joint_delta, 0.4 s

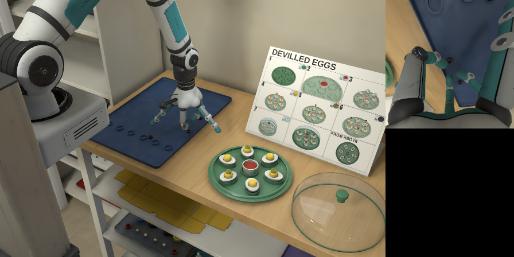R joints 7 53 106 0 22 -27, 546 -60 40, 0 0 -100, 94 34 0, 26, tips 0 -21 132, 113 -36 129, 13 17 132, -13 17 133, -113 -37 129. Torso joints 863. Base. Camera -402 -757 867, 66 47 -58, 56 -83 -4

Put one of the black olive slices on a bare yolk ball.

R500555471500474499499t500500500i500500501m500499500r500499500l500500500 B500500500
